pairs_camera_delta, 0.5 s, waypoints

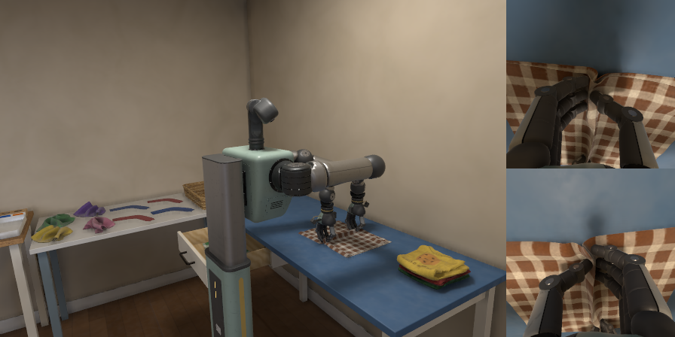R 368 352 1653, 5 97 25, -52 -19 83, 2, tips 0 -6 141, 23 9 144, 0 14 146, -23 9 144. L 548 320 1767, 3 97 24, 53 19 -83, 1, tips 0 8 142, 23 -12 145, 0 -11 145, -23 -10 145. Base. Camera 1559, -5 -98 -21

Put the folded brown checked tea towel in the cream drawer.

R: position x=+1 y=-8 z=-3 rotation rx=-0.4 ry=+0.0 rz=+0.0 grip=-2 thumb thumb_x=+0 thumb_y=+15 thumb_z=-8 index index_x=+0 index_y=-7 index_z=-2 middle middle_x=+0 middle_y=-12 middle_z=-4 ring ring_x=+0 ring_y=-7 ring_z=-3 | L: position x=+0 y=-9 z=-3 rotation rx=-0.2 ry=+0.1 rz=+0.0 grip=-1 thumb thumb_x=+0 thumb_y=-16 thumb_z=-9 index index_x=+0 index_y=+8 index_z=-3 middle middle_x=+0 middle_y=+10 middle_z=-4 ring ring_x=+0 ring_y=+9 ring_z=-3 | base forward=+0 left=+0 turn_left=+0.0
